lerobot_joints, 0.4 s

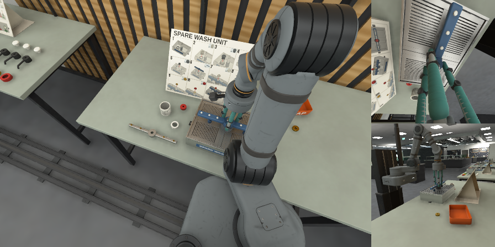R joints -36 21 11 139 -9 36 37, 415 155 938, 0 0 -100, -51 -86 0, 49. Torso joints 762. Base. Camera 2 192 1579, 46 17 -87, 35 -94 0
{"j1.pos": -36.5, "j2.pos": 21.5, "j3.pos": 10.6, "j4.pos": 138.7, "j5.pos": -9.2, "j6.pos": 35.5, "j7.pos": 36.5, "grip.pos": 38, "t1.pos": 762.4, "forward.pos": 0.0, "left.pos": 0.0, "turn_left.pos": 0.0}

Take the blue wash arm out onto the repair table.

{"j1.pos": -36.0, "j2.pos": 20.7, "j3.pos": 7.3, "j4.pos": 136.7, "j5.pos": -10.8, "j6.pos": 41.7, "j7.pos": 35.1, "grip.pos": 31, "t1.pos": 762.5, "forward.pos": 0.0, "left.pos": 0.2, "turn_left.pos": 0.0}
